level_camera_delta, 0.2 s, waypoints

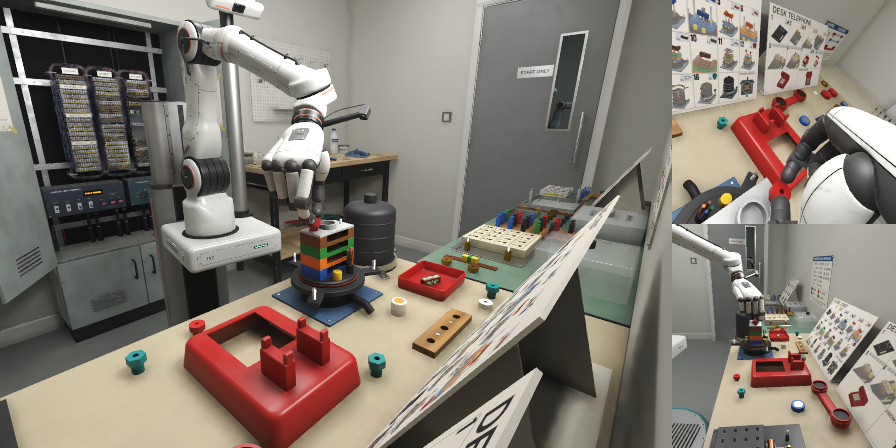R -44 187 639, 6 100 -7, -24 -5 -97, 8, tips 24 45 155, 25 85 158, 9 64 89, -14 61 80, -31 60 72. Base. Camera 361, 0 29 96, 100 -1 0

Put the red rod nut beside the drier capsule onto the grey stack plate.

R499502501501544501492t503520490i504480489m500500500r499500500l500500500
